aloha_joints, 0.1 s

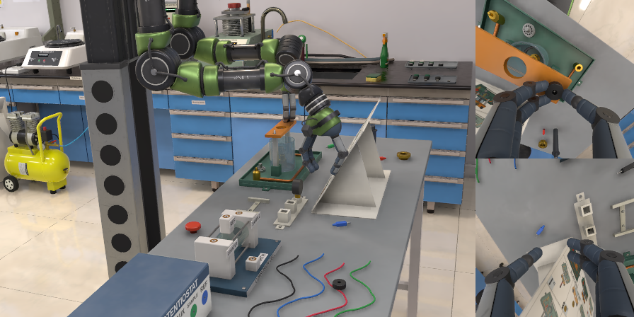R joints -5 -6 96 -23 -57 -143, 487 -219 151, 0 0 -100, -91 42 0, 38, tips 0 -28 145, 12 27 146, -12 27 147. L joints -11 -13 105 -38 -107 -72, 355 232 163, 0 0 -100, -23 97 0, 16, tips 0 19 143, 12 -17 145, -12 -12 145. Torso joints 799. Base. Camera 541 -1614 651, -18 93 -32, 98 17 -5
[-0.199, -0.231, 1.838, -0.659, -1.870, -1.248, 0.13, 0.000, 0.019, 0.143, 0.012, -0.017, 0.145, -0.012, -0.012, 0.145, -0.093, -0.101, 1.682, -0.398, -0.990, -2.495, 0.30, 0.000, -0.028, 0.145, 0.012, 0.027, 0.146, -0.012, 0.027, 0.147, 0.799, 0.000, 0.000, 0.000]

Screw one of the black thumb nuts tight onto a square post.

[-0.214, -0.267, 1.870, -0.686, -1.762, -1.382, 0.01, 0.000, -0.006, 0.131, 0.012, 0.002, 0.137, -0.012, 0.010, 0.135, -0.093, -0.102, 1.683, -0.398, -0.990, -2.495, 0.30, 0.000, -0.028, 0.146, 0.012, 0.027, 0.146, -0.012, 0.027, 0.147, 0.800, 0.000, 0.000, 0.000]
